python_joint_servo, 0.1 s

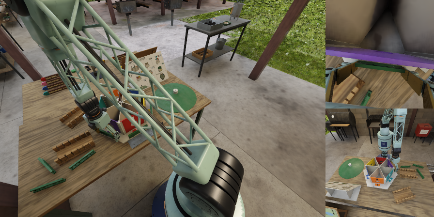R joints -18 50 120 3 11 75, 648 199 41, -1 1 -100, -87 -50 0, 159. Torso joints 160. Base. Camera 42 162 848, 53 -40 -74, -61 -80 0
arm.servo_j([-0.307, 0.867, 2.096, 0.054, 0.184, 1.304])
arm.gripper.move(0.159)
torso.move(0.160)
base.move(0.000, 0.000, 0.000)

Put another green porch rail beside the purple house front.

arm.servo_j([-0.307, 0.869, 2.096, 0.055, 0.183, 1.302])
arm.gripper.move(0.176)
